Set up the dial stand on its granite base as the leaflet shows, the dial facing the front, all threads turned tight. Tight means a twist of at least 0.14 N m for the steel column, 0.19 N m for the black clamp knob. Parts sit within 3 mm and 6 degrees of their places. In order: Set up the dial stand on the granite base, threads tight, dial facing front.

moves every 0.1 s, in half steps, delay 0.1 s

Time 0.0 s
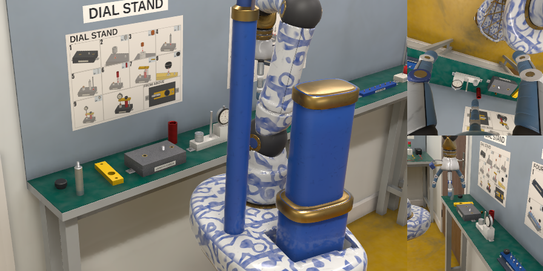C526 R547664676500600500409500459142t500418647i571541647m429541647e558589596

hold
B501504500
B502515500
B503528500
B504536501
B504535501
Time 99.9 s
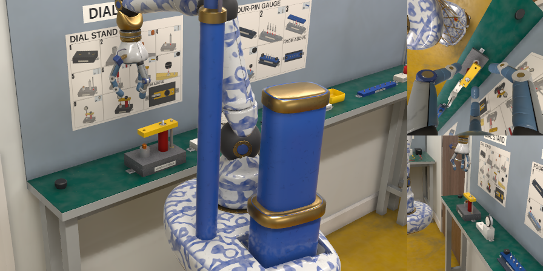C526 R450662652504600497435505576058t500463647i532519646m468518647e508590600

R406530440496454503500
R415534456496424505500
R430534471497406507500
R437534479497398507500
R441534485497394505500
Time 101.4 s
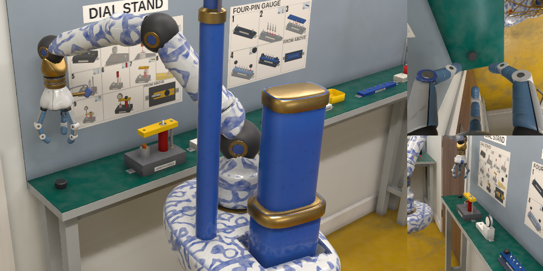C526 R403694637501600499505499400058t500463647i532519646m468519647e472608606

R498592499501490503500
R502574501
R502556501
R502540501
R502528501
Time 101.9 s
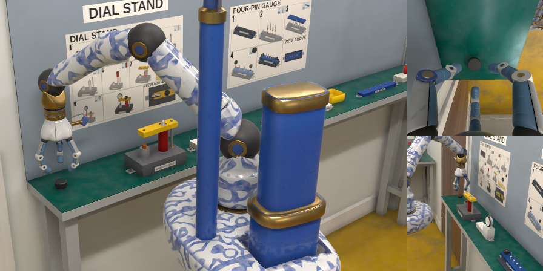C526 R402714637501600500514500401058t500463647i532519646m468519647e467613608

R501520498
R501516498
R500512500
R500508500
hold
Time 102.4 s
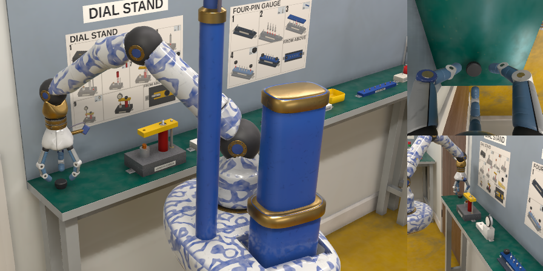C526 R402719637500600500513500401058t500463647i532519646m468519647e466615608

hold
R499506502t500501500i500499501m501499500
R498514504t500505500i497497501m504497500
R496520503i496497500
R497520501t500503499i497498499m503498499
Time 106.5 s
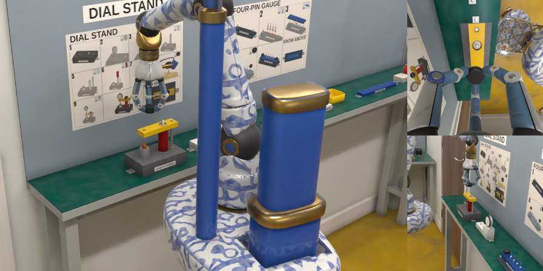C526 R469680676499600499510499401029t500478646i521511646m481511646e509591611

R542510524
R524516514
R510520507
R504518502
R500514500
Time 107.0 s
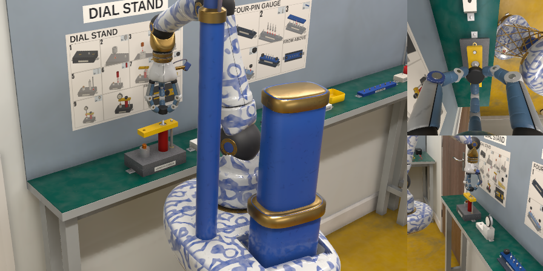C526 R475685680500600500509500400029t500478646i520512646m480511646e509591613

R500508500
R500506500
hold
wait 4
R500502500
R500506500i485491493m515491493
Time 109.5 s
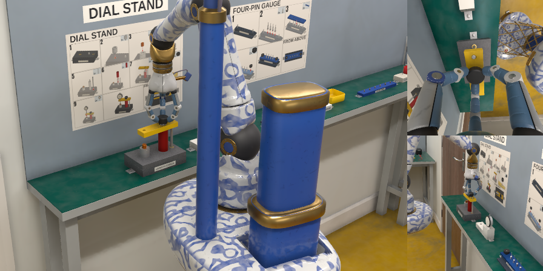C526 R475692680500600500496500400029t500478646i520511646m481512646e506592615

R500502500500590500500
R500502500500606500500e486502493
R500502500500614500500i484492492m514490493
R500502500498616499500
R500502500498618499500
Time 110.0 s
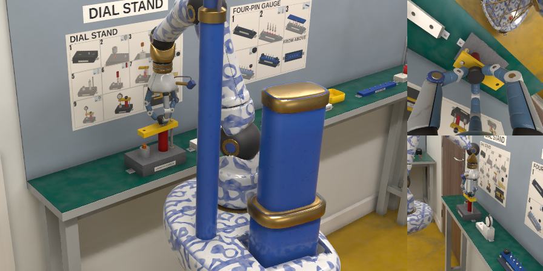C526 R475692680500600500416500446029t500477646i521511646m481512646e504592613

R500502500498618499500
R500502500500618500500e482504491
R500502500501616498500
R498502499498618499500
R500502500498618499500
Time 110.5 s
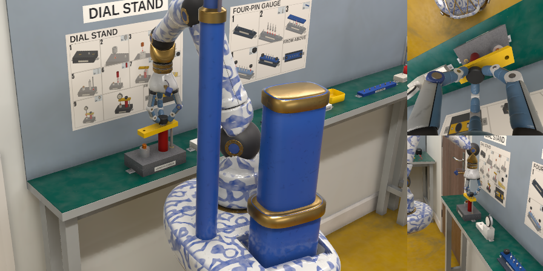C526 R475692680500600500413500549029t500477646i521510646m481511646e500593611

R500502500500616500500i484493493m513490493e476508489
R498502499500616500500
R498502499500618500500
R499502502500618500500e467510486
R499502502500616500500
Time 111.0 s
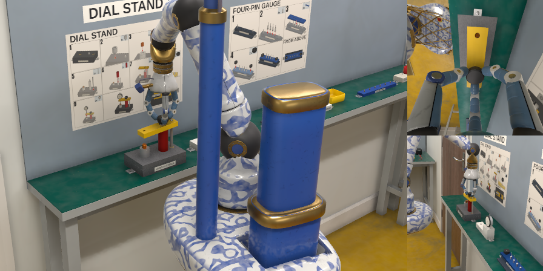C526 R475692680500600500503500600029t500477646i520511646m480511646e493595608

R499502502500616500500
R499502502500618500500
R499502502498618499500e449526482
R499502502498618499500
R499502502501616498500
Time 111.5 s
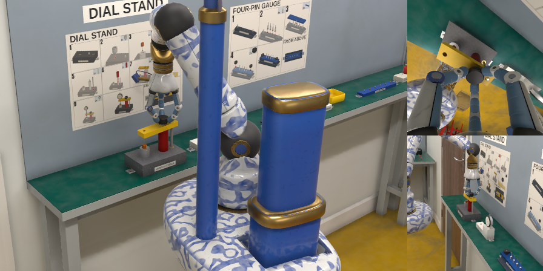C526 R475692680500600500590501544029t500477646i520511645m480511646e482601604

R499502502501616498500
R499502502500618500500e442542486
R499502502500618500500
R499502502500616500500
R499502502498616499500
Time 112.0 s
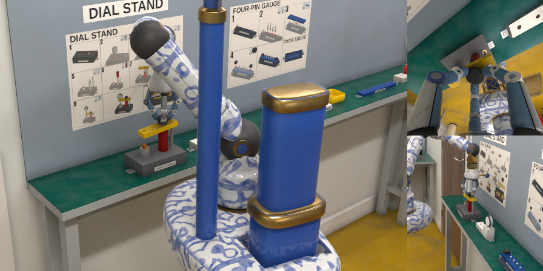C526 R475692680500600500582500442029t500478646i519512646m480511646e468611601

R499502502498618499500
R499502502500612500500e456554499
R499502502500590500500
R499502502498566499500
R499502502500536500500
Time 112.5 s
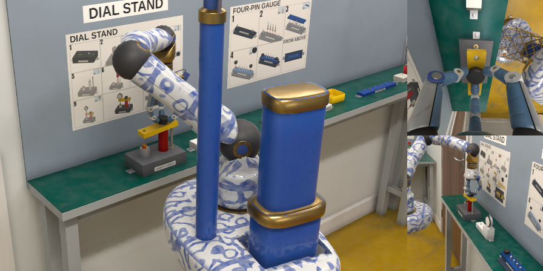C526 R475692680500600500506500400029t500478646i520512646m480511646e458622600

R499502502500512500500
hold
hold
R500502500500504500500t500506498i492495497m508495497
R499502502500506500500t500499500i500499500m501500500
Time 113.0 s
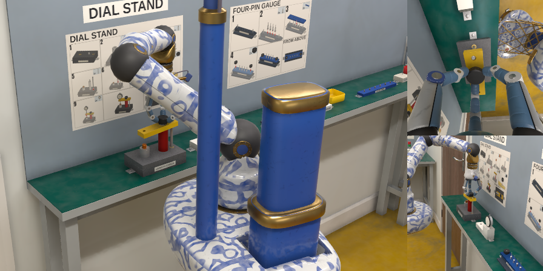C526 R475692680500600500500500400030t500478646i520512646m480511646e458623600

R499502502500506500500i501500500m499500500
R500502500500502500500t500498500i501501500m498500500
R500500500500486500500t500498500i501501500m498500500
R500498500500464500500t500497500i502501500m498501500
R500494500500434500500i502501500m498501500
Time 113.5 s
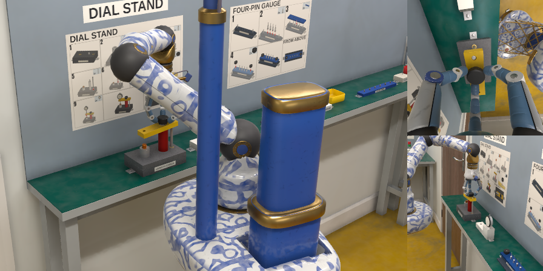C526 R475692680500600500510500401036t500475646i523514646m478513647e459622600

R500492500500410500500t500498500
R500494500502394501500t500498500m498501500
R500496500502386501500m498501500e541454502
R502498501500384500500t500498500i501500500
R502498501500384500500m499501500
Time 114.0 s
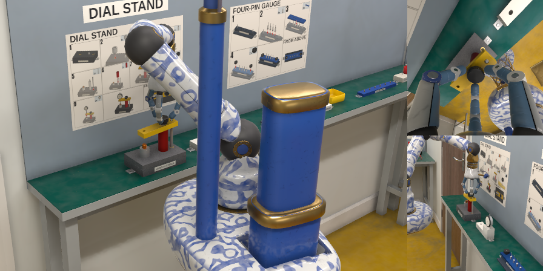C526 R475691680500600500588500453041t500472646i524514646m475514647e469610601

R500498500501384503500t500499501
R501498498501384503500
R500498500502384501500e549468512
R500498500500384500500
R500500500500384500500
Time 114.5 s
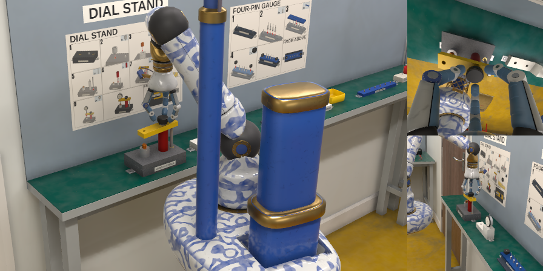C526 R475691680500600500583500556042t500471647i525514646m474515647e484600604

R502498501502384501500
R500498500502386501500
R500498500500386500500e533488514
R500500500500384500500
R500500500499384502500
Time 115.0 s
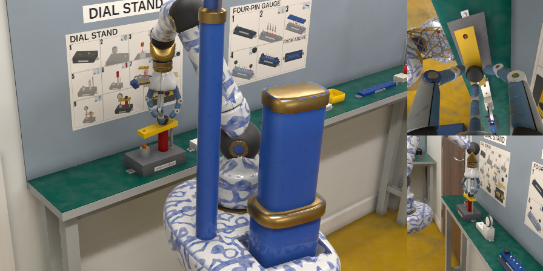C526 R475691680500600500478500597042t500471647i525514646m474515647e495595608

R500498500499384502500
R500498500500384500500e517494510
R500498500500384500500
R500500500500384500500
R502500501500384500500
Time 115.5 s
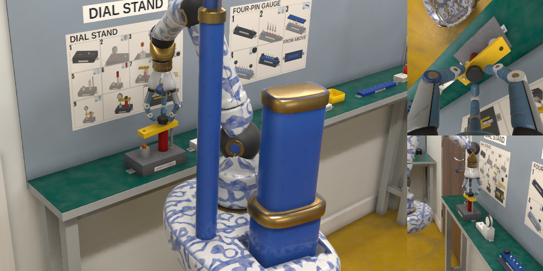C526 R475691680500600500407500536042t500471647i525514646m474515647e501593611

R501498498500384500500
R500498500499384502500
R500500500499384502500e507498503
R500500500502384501500
R500500500502384501500
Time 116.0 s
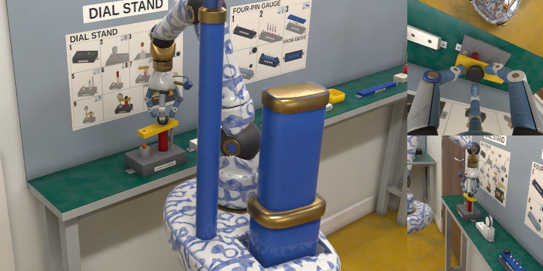C526 R475691680500600500425500434042t500471647i525514646m474515647e504592613

R500500500500384500500
R500504500500390500500
R500506500500410500500
R500504500500436500500
R500502500500466500500
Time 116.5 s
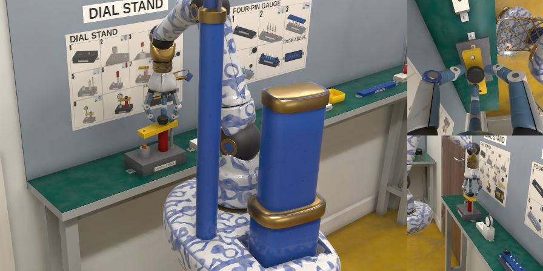C526 R475692680501600500504500400042t500471647i525514646m474515647e506592615

R501500498499488502500
R501500498
R500500500
Rt500503500i498499500m502499500
R500500500500504500500t500506500i496498500m504498500
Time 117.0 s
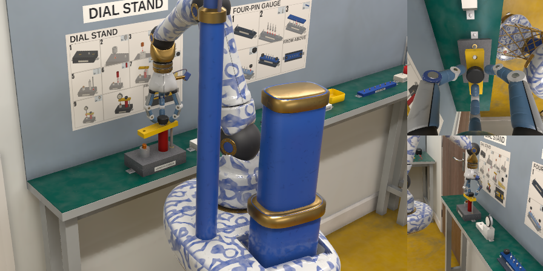C526 R475692680500600500510500400042t500471647i525514646m475515647e507592615

R500500500500506500500m504498500
R500500500500506500500t500506500i496498500m504498500
R500500500500508500500t500501500i496498500m504497500
R500500500501520498500i501500500m504497500
R500500500501538498500t500505498i496498498m504497498
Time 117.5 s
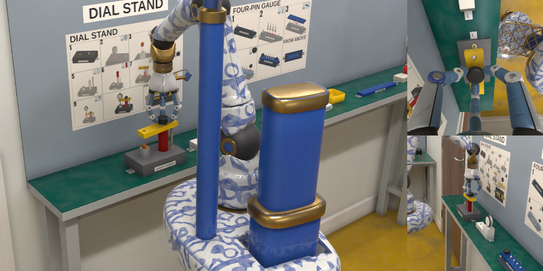C526 R475692680500600500500500400033t500476647i522512647m479512647e506592615

R500500500500564500500t500511496i490495495m509495495e490502493
R502500501500588500500t500512495i486493494m511493494
R500498500500604500500
R500498500500612500500t500512495i486493494m512492494
R500498500498616499500t500513495i484492493m514491493
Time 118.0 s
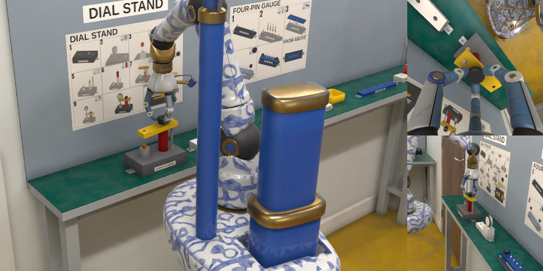C526 R475692680500600500427500432030t500478646i521512646m481512646e504592613

R498498499498616499500t500513494i484491492m514490492
R498498499500614500500e483502490
R498498499501614498500
R498498499501616498500
R500498500500616500500
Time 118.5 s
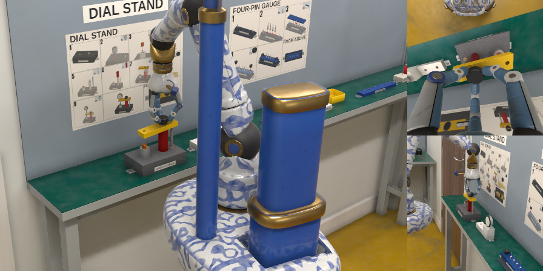C526 R475692680501600500405501532029t500477647i521511646m481511646e500593611

R500498500500616500500
R499498502500616500500e475508488
R497498501500614500500
R497498501500614500500
R499498502500614500500t500514494i485493493m514492493e471510486
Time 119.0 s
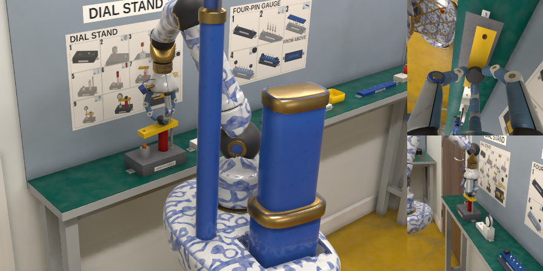C526 R475692680500600500484500599029t500477646i520511645m480511646e494595609

R499498502500616500500
R499498502500616500500
R499498502501616498500e456520481
R499500502501614498500
R499500502500614500500
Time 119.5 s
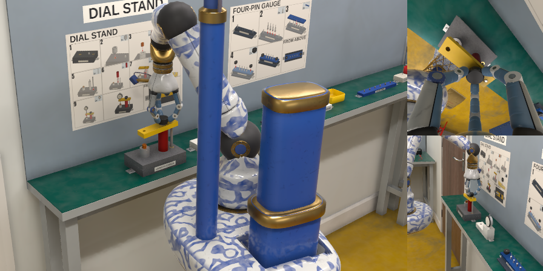C526 R475692680500600500579500561029t500478646i519512645m480511646e483600604

R501498503500616500500i486491493m516491492e446534483
R499498502501616498500
R499500502501614498500
R501500503500616500500
R501500503498616499500
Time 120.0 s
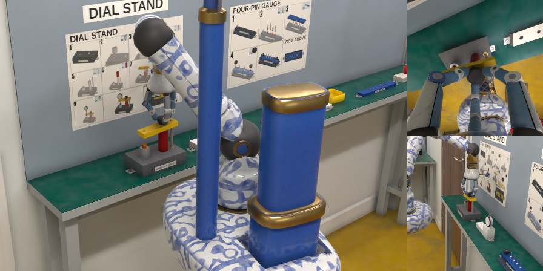C526 R475692680500600501591500459029t500479646i520512646m480512646e470609601

R502500501498614499500e450550499
R502500501500614500500
R502500501500610500500
R502500501498590499500
R500500500498564499500
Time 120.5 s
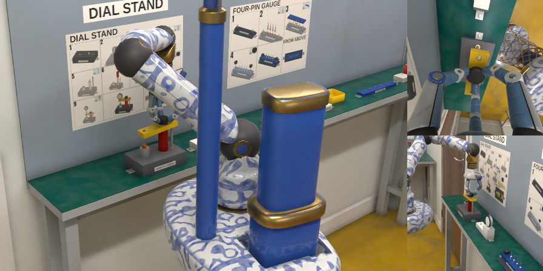C526 R475692680500600500516500401029t500479646i521512646m481512646e459621600

R500500500500534500500
Rt500511496i487492494m512491494
Rt500509497i489493496m509492496
hold
Rt500507498i492495497m507494497
R500500500500502500500t500502499i497498499m503498499
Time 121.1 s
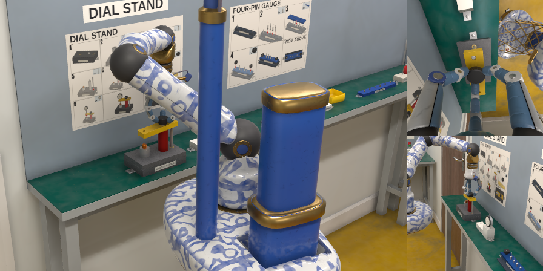C526 R475692680500600501501501400030t500478647i521512646m480512646e458623600

R500500500500506500500t500500499i500500499m500501500
R500500500500506500500t500499500i501501500m499501500
Rt500499500i501501500m498501500
R502498501500486500500t500498500i501501500m498501500
R500496500500464500500t500496500i503502500m496501500e508488502
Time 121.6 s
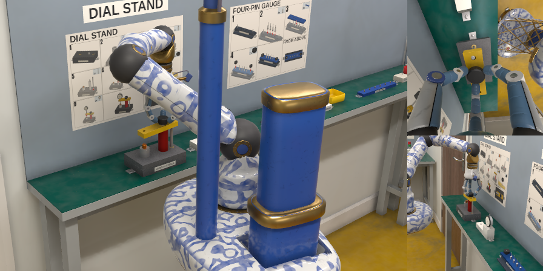C526 R475692680500600501502501400035t500476647i523513646m479514646e458623600

R500494500500434500500m497501500
R500494500500410500500t500496500i502501500
R500494500499394502500i500501500
R500496500499386502500m499500500
R500498500502384501500e545456503
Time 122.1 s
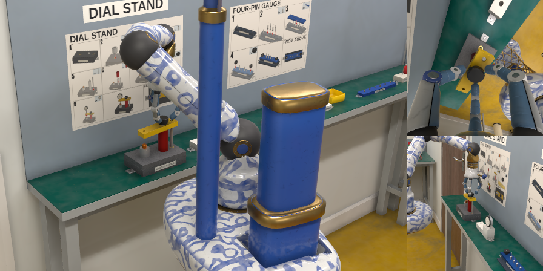C526 R475691680500600500576500434042t500471647i525515646m476515647e467612601

R501498498502384501500
R501500498500384500500
R502500501500384500500
R500498500502384501500
R500498500501384503500e549470512
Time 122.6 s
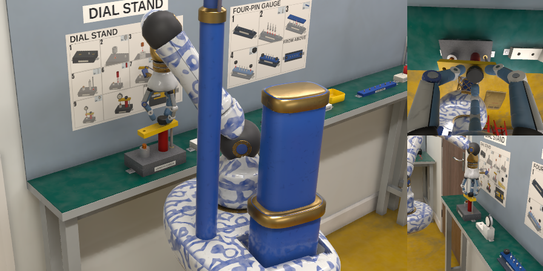C526 R475691680500600500589500547042t500471647i525515646m475514647e481601603

R500498500500384500500
R500500500500384500500
R500498500499384502500
R500498500499384502500
R500498500502384501500e532488513
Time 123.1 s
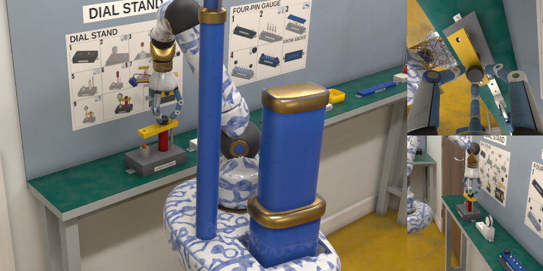C526 R475691680500600500510500599042t500471647i525515646m475514647e493595608

R500500500502384501500
R500500500500384500500
R500500500500384500500
R500498500499384502500
R500498500499384502500
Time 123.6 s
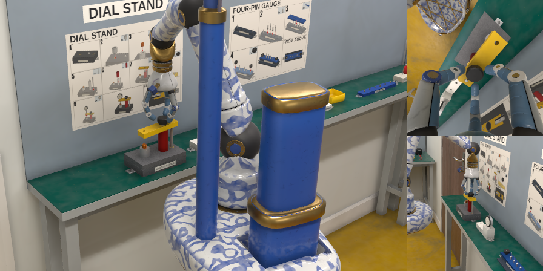C526 R475691680500600500411500546042t500471647i525515646m475514647e500593611

R500500500500384500500e511498505
R500500500500384500500
R500500500500384500500
R502500501500384500500
R501500498502384501500
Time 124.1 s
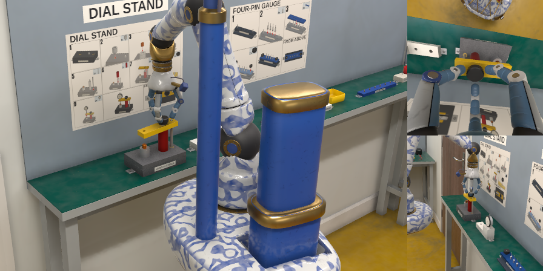C526 R475691680501600500412500452042t500471647i525515646m475514647e504593613

R500500500501384503500
R500502500499386502500
R500504500500390500500e501500503
R500504500500410500500
R501504498500436500500
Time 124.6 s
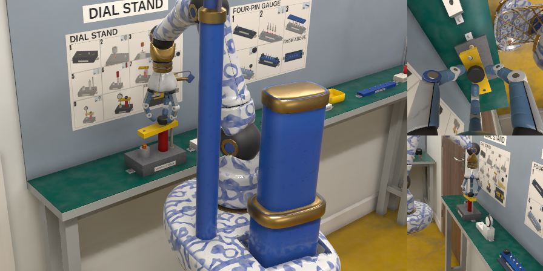C526 R475692680500600500494500400042t500471647i525515646m475514647e506592614

R502504501500466500500
R500500500500488500500
R500500500
hold
Rt500503500i498499500m502499500
R500500500500504500500t500505500i497498500m504498500
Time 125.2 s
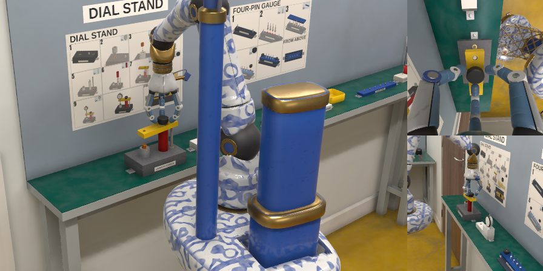C526 R475692680500600500510500400042t500471647i525515646m475514647e506592615

R500500500500506500500t500505500i497498500
R500498500500506500500t500505500i497498500m504498500
R500498500500508500500t500505500i497498500m504497500
R500500500500520500500t500501500i497498500m504497500
R500500500500538500500t500503499i498499499m503498499
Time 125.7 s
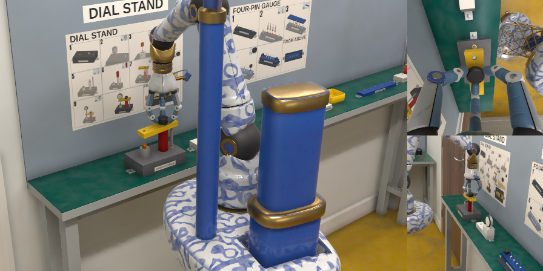C526 R475692680500600500503500400032t500477647i522513647m479512647e506592615

R500500500500564500500t500508497i491496497m509495496
R500500500500588500500t500513494i485493493m514491492
R501500498501604498500t500514494i483492492m516490491
R501500498501612498500
R500498500500614500500m515490492e485502491
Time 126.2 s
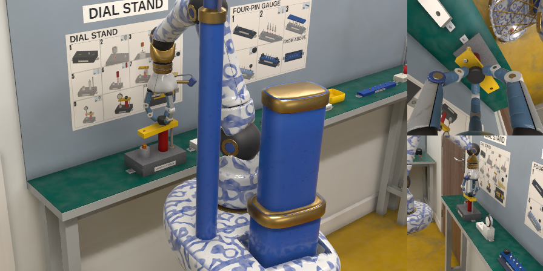C526 R475692680501600500434501425029t500478647i521511646m481512646e504592614

R500498500500616500500
R498500499500616500500
R498500499500614500500
R498498499500614500500e480504491
R498498499498616499500
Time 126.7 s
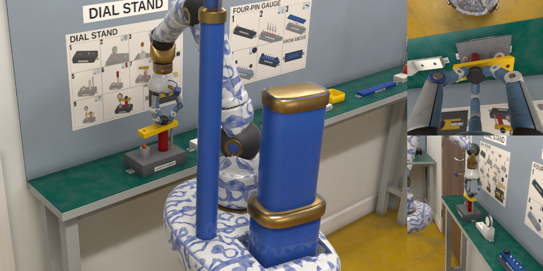C526 R475692680500600500402500522029t500478647i521511646m481511646e500593611

R498500499500616500500
R499500502500616500500
R499498502500616500500e473510487
R497498501500616500500
R497498501500614500500
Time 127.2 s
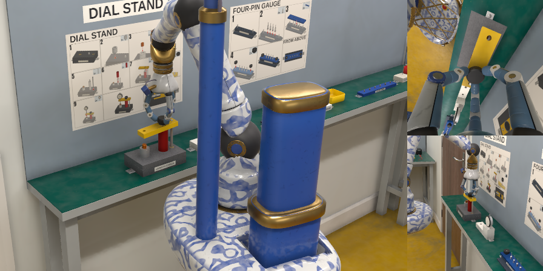C526 R475692680500600500474500597029t500478647i520511646m480511646e493595608

R499500502500614500500e462514487
R499500502501614498500
R499500502501616498500
R499500502500616500500
R499500502500616500500e448530484
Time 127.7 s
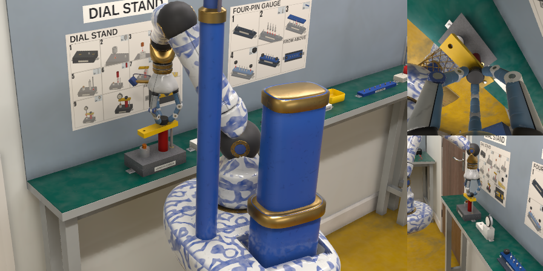C526 R475692680500600500579500561029t500478647i520512646m480511646e483600604

R499500502500614500500
R501500503500614500500
R501500503498616499500e446544488
R501500503499616497500
R499500502499614497500
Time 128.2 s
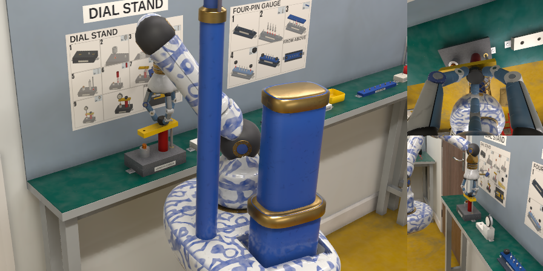C526 R475692680500600500591500459029t500479646i520512646m480512646e469611601

R502500501500614500500
R502500501500614500500
R500500500498610499500e458550500
R500500500498590499500
R500500500500564500500
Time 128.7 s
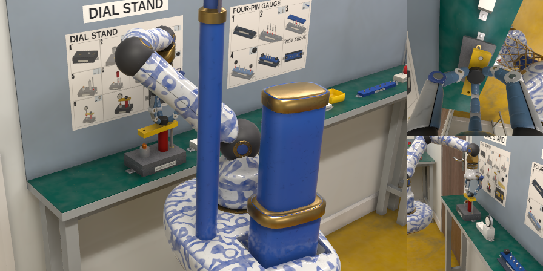C526 R475692680500600500522500402029t500479646i520512646m480512646e458622600

R500500500500534500500
Rt500509496i489494496m511492495
hold
hold
R500500500500502500500t500505498i494497498m505496498
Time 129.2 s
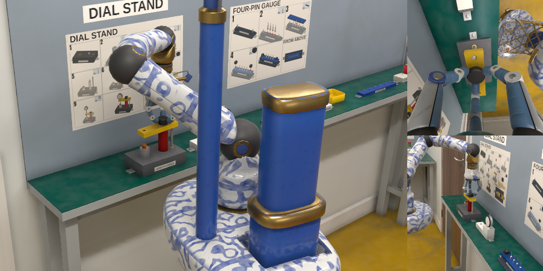C526 R475692680500600500500500400030t500478646i521512646m480512646e457624600

R500500500500504500500t500501500i499500500m501500500
R500500500500506500500t500499500i501500500m499500500
R500500500500502500500t500499500i501501500m499501500
R500500500500486500500t500498500i501501500m498501500
R500498500500464500500t500497500i502502500m497501500
